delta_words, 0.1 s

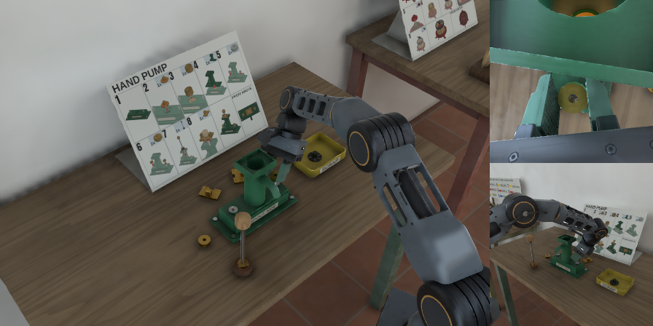R 75 917 931, -29 84 -46, -85 0 53, 28. Camera 1009, 0 69 73, 100 0 0

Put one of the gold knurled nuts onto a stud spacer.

R down 6 close 28
